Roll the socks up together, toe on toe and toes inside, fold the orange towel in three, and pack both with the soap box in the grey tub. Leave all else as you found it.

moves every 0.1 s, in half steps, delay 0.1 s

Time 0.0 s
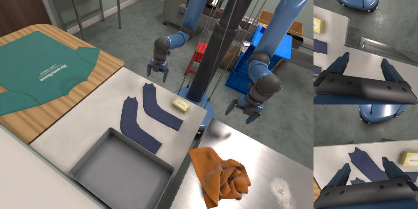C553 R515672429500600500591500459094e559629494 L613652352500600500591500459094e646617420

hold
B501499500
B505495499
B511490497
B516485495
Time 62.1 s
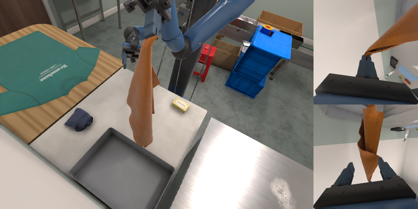C553 R487613381513503401598517513071e514627509 L499551339500531405564573524003e536602410

R530498487484518512500 L500498500500482502500
R530496487484516512500 L500500500500482500500
R528498486482514512500 L500500500500482500500
R527498484481516514500 L500498500500482500500
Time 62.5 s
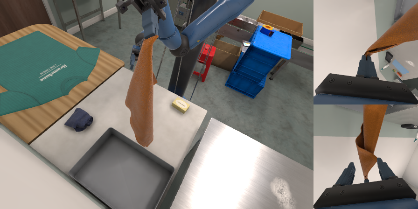C553 R493612378500491400596527498066e509627514 L499551339514530406560573532003e533599410

R527496484481516514500 L500500500500482500500
R529494483478516513500 L500500500500482500500
R529498481478518513500 L500498502500484500500
R526498480479518515495 L500500502500486500500
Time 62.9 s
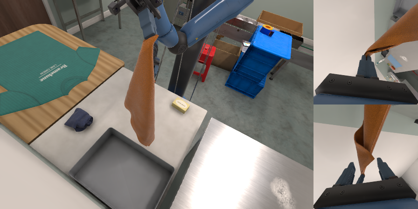C553 R500612374489475404591536481066e503628510 L499551339526530408556573540003e530595410

R526496480477518515500 L502500500500488502500
R526496480474518514500 L502498500500492502500
R521496485478516511500 L502500500500496500500
R516496488485514507500
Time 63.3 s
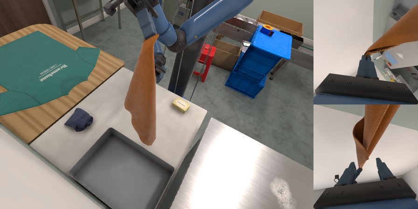C553 R505611370480457412583540462061e502630500 L499551338532530410553573543003e529594410

R507498494493508504500 L500498502
hold
hold
hold
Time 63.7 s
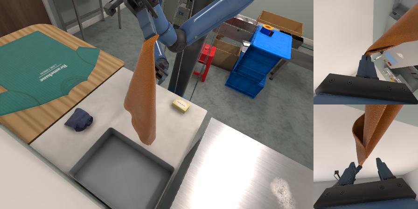C553 R506611369478454414581540458061e502630497 L499551339532530410553573543003e529594410

R500500500 L500500500
hold
hold
hold
hold
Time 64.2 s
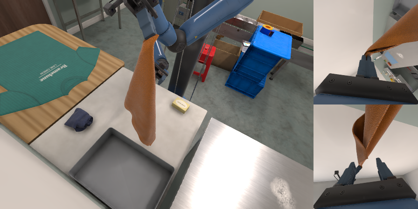C553 R506611369478454414581540458061e502630497 L499551339532530410553573543003e529594410

hold
hold
hold
hold
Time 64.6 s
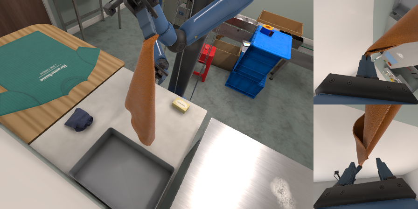C553 R506611369478454414581540458061e502630497 L499551339532530410553573543003e529594410

hold
hold
hold
hold
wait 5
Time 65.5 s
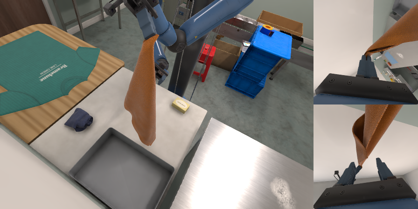C553 R506611369478454414581540458061e502630497 L499551339532530410553573543003e529594410

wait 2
R497492484496506499491
R491484469491512496482
R489480459490514494500
R488478455491514496500
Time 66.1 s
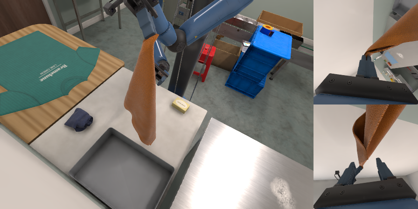C553 R504609364472451418579536451061e504630489 L499551339532530410553573543003e529594410

R486474456
R483474461
R485476469500500498500
R490480474500500498460
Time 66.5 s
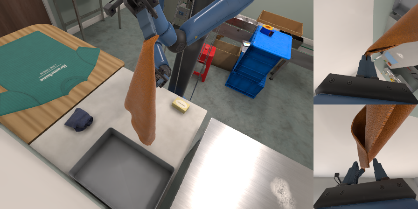C553 R501604355467449421577534446043e506630479 L499551338532530410553573543003e529594410

R497490484500500500460
R501498494500500500471
R503502497
hold
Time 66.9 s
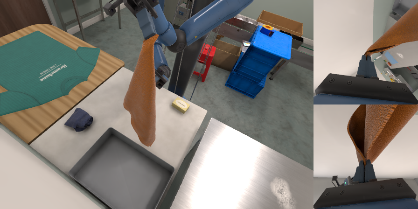C553 R500602352467448421577533446003e506629477 L499551339532530410553573543003e529594410

R502500502
hold
hold
hold
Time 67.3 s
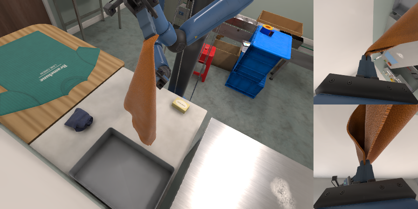C553 R501602352467449421578533446003e506629477 L499551339532530410553573543003e529594410

hold
hold
hold
R500500500
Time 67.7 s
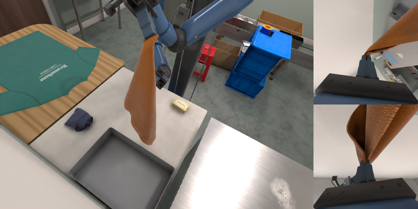C553 R501602352467449421578533446003e506629477 L499551339532530410553573543003e529594410

hold
hold
hold
hold
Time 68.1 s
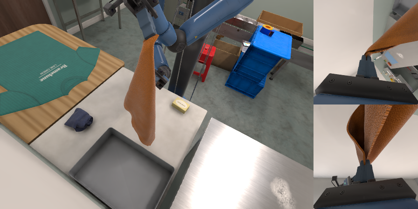C553 R501602352467449421578533446003e506629477 L499551339532530410553573543003e529594410

hold
hold
hold
hold
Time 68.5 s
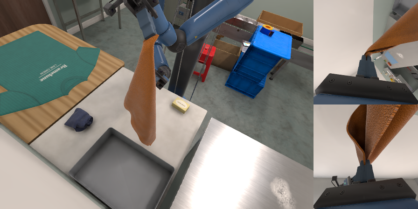C553 R501602352467449421578533446003e506629477 L499551339532530410553573543003e529594410

hold
hold
hold
hold
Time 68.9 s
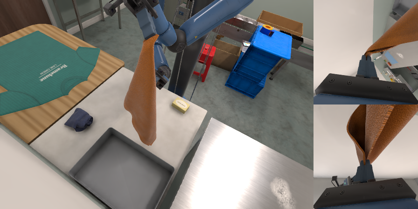C553 R501602352467449421578533446003e506629477 L499551339532530410553573543003e529594410

hold
hold
hold
hold
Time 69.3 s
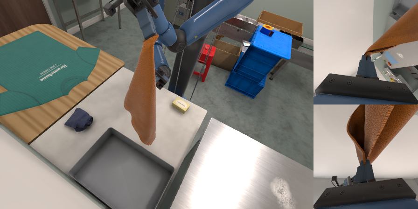C553 R501602352467449421578533446003e506629477 L499551339532530410553573543003e529594410

hold
hold
hold
R491498504504498501500 L502502500497506495500
R481496506509494504500 L502504498493512487500
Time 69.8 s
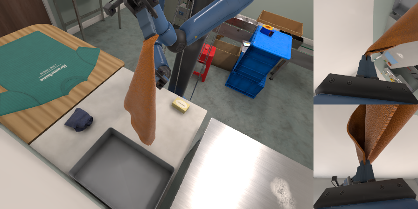C553 R500602352468450420578534447003e506630478 L499551338530529409555573542003e530595410

R472496512511492506500 L501504496490518482500
R467496516511492504500 L501506496487524478500
R464496514513492503500 L503508495487524476500
R466496514515494505500 L503508495487524476500
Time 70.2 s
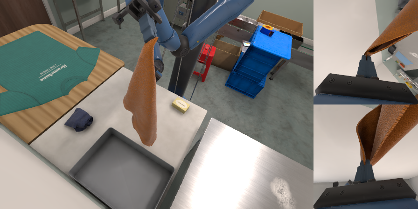C553 R492601355474456414580541456003e504630485 L499553337519517403571565525003e537604412

R466496514515494505500 L501506496487526476500
R464496514515494505500 L501508496485526477500
R462496514515494505500 L501508496485524477500
R464496514515494505500 L501508496487524476500
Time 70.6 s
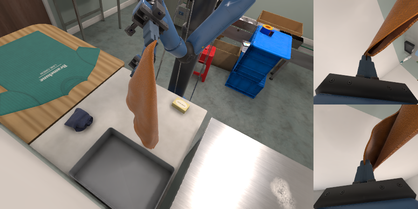C553 R484601358480466408580549465003e504630491 L499555336501504400585553503003e547613415

R464496514515494505500 L500508498487526476500
R464496514515496505500 L500510498487526476500
R464496514515498505500 L502510498487524476500
R462496514515498503500 L500510498485524477500
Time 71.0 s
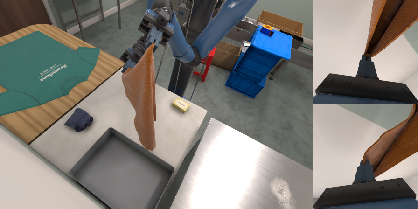C553 R477600361484477404579555474003e505630493 L499557336482496402592536482003e558619416

R462496514517496502500 L500510498485526477500
R464496514517496504500 L500512498487526476500
R466494512515498505500 L498514500487524476500
R468492511515498505500 L496514501487524476500
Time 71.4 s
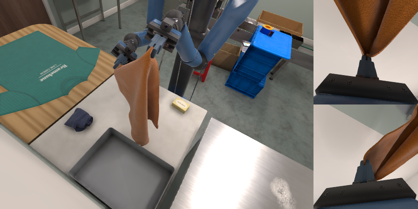C553 R469599364487489401578560483003e505630492 L499560335462490408591516461003e568624418

R467490509515496505500 L494514501487526476500
R467488509515496505500 L494516501487526476500
R469486507515496505500 L495518503487526476500
R471486506515496505500 L493520504487526476500
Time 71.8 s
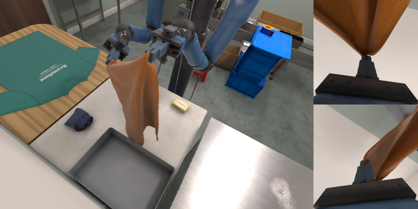C553 R461596366491500400576564493003e503630487 L498564336443490418582495443003e576626418

R471484506516496507500 L491520504485524477500
R471482506516494507500 L491522504487524476500
R473482506518494506500 L491522506487526476500
R472482504518496506500 L491522506487526476500
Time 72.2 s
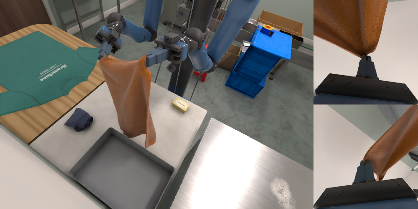C553 R455593368494512401573568504003e497630480 L496568337427493432567475431003e580627418

R470482504518496506500 L491522506487526476500
R471482506518494506500 L493522506487526476500
R473482506518494506500 L493522506487526476500
R473484506520496506500 L491522506487526476500
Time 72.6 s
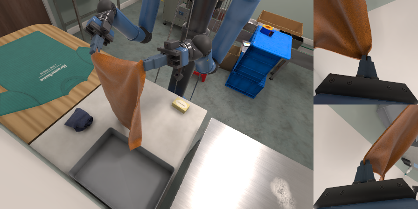C553 R448589369497525403570570516003e489627471 L494574338415501448547457423003e581626415

R472484504520496506500 L493524506487526476500
R470482504520496506500 L495524505487526476500
R471482506521496504500 L495524505487524476500
R473484508521496504500 L495524507487522478500
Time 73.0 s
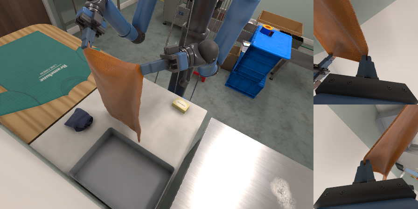C553 R442585370499540408567569529003e478622462 L493579339408513464522442422003e580625409

R479486507519496502500 L497518505490520482500
R484490503515496501500 L499512504493514485500
R492494502 L500506502496508493500
hold
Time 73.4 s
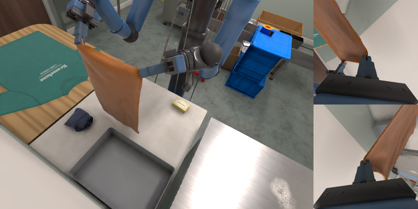C553 R438583371500549413565566538003e472618456 L492582340406520474507436424003e579623406

hold
hold
hold
hold
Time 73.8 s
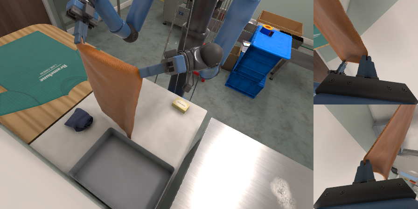C553 R438583371500549413565566538003e472618456 L492582340406520474507436423003e579623406

hold
hold
hold
hold
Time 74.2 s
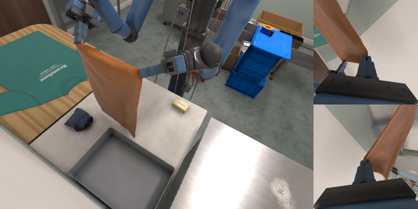C553 R438583371500549413565566538003e472618456 L492582340406521474507436423003e579623406

hold
hold
hold
hold
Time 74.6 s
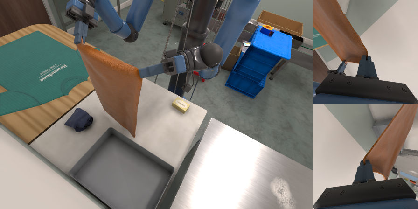C553 R438583371500549413565566538003e472618456 L492582340406521474507436423003e579623406

hold
hold
hold
hold
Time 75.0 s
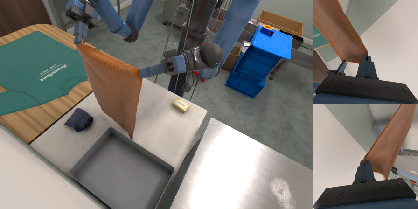C553 R438583371500549413565566538003e472618456 L492582340406521474507436423003e579623406

hold
hold
hold
hold
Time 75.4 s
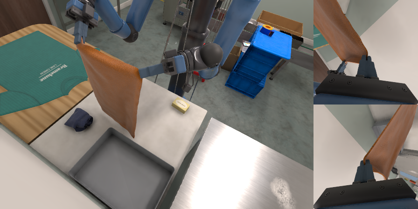C553 R438583371500549413565566538003e472618456 L492582340406521474507436423003e579623406

hold
hold
hold
hold
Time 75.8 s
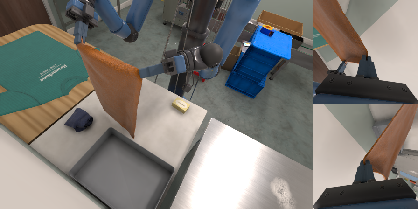C553 R438583371500549413565566538003e472618456 L492582340406521474507436423003e579623406

hold
hold
hold
hold
R509506514502500500500 L509506512502500489500
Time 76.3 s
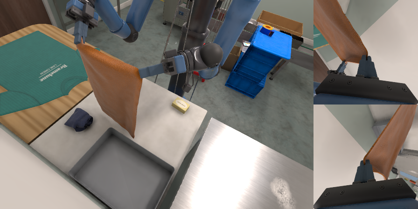C553 R438583371500549413565566538003e472618456 L492582340406521474507436423003e579623406

R517512529504498499500 L516512527504500479500
R522516542506498499500 L521516540506500472500
R525520550508498498500 L527520549509498467500
R528524551508498498500 L530522551509498465500
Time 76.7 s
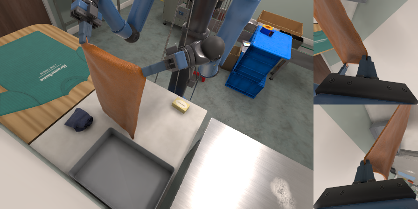C553 R442586378501552415565564540003e475621461 L496586346411537474497439421003e578623406

R528528553510498498500 L532526552509500465500
R531542559514498499500 L535542556509500465500
R534558562518500500500 L538558561507498466500
R536570564522500499500 L539570565503498469500
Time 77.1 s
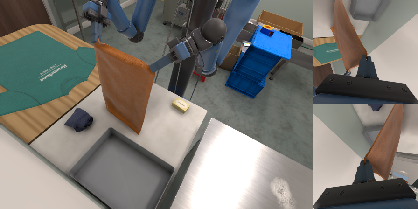C553 R449594390503559419566560546003e483626470 L504594358424560476483446418003e577624410

R537578566525500501500 L537576566504498471500
R535582566525500501500 L536582564504498472500
R534582562524500499500 L536584562504498472500
R532584561524498499500 L536584560505498474500
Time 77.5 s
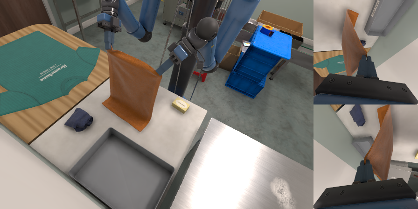C553 R458612404503572431566551556003e497630482 L512611373439576476474453416003e585629424

R531586559524498499500 L535584556505498474500
R531584559524500499500 L533584556505498474500
R529580557523500501500 L532578554505498474500
R522566546518498500500 L526564543504500479500
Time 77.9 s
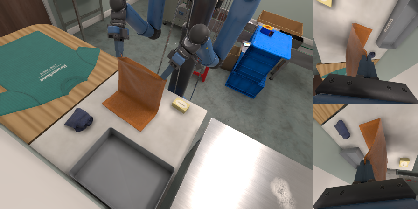C553 R465631417505583444566539564003e510630495 L519630386455587478467461414003e597630435

R517548533514500499500 L519546533503500485500
R506526517510500500500 L510526516
R499508504504500501500
hold
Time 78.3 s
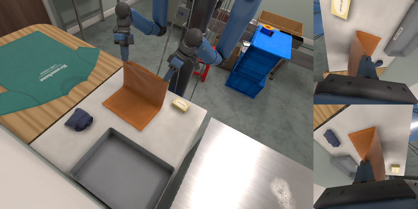C553 R469639423506587452566533568003e514629499 L523638392463590479464465413003e602630438

hold
R498498500
hold
hold
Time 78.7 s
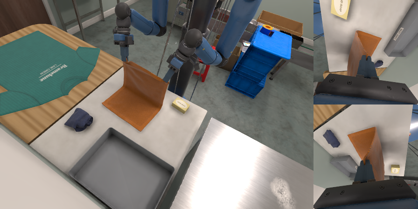C553 R469639423506587452566533568003e515629499 L523638392463591479464465413003e602630438

hold
hold
hold
hold
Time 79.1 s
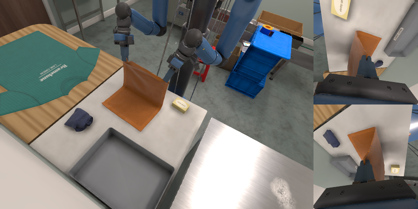C553 R469639423506587452566533568003e515629499 L523638392463591479464465413003e602630438

hold
R506514517509502504500 L509514512505502493500
R518532537520504506500 L519532529507504486500
R530544553528506506500 L525546542510504481500
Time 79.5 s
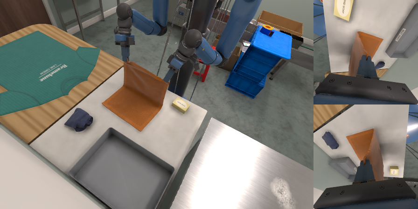C553 R471643427504591458566529569003e517628503 L525642395467593482461470413003e603630438

R536552562534508507500 L531552548512506479500
R537556566536508506500 L534556552513508477500
R532558563536508506500 L529560547513506477500
R513566532534506505500 L511568520513504475500
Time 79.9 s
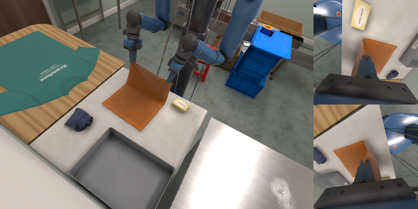C553 R480655441499598482569514571003e520625515 L532654406482598492453485413003e608629440

R491572496529504502500 L489574486513504475500
R468572464522502499500 L468572456510502479500
R455570442514500499500 L458570438507500484500
R453572437508500498500 L456572432504500489500
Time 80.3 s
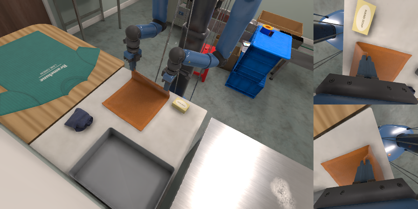C553 R475671435500600498570501571003e512628505 L526670399498600500450499413003e597630435

R459572442 L462574439
R468564456 L472568455
R478556472 L481558467
R484552483 L489550478
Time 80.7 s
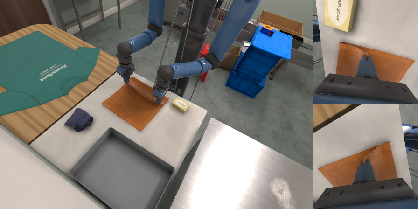C553 R468685425501600500570500571003e507630495 L519686389500600501450501413003e588630429

R487546488500502502533 L493546487500500500533
R492526493 L496528493
R495508497 L499508494
hold
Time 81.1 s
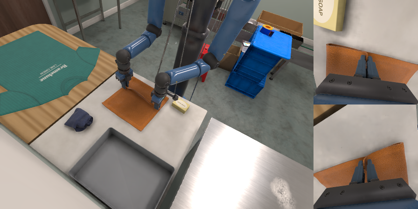C553 R466692424500600500571500570028e506630493 L519692387500600501450501413023e587629428

hold
R500500500
hold
hold
R500496500 L500496500
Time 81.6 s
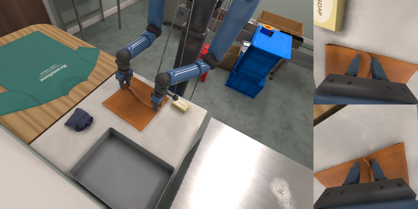C553 R466692424500600500571500570036e506630493 L519692387500600501450501413036e586629428

R500474500 L500474500
R498448498 L498448498500498500500
R488436484500506500500 L490436484500492500500
R477438470502516500504 L481438467502482500505
